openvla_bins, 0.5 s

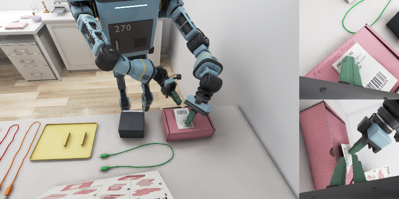R 151 13 787, 44 76 -47, 3 -53 -84, 14. L 181 108 718, -40 87 31, -68 -50 54, 0. Base. Camera 693, 1 -67 -74

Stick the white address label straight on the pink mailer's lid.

126 75 138 147 125 129 33 128 120 122 128 128 128 0 128 128 128
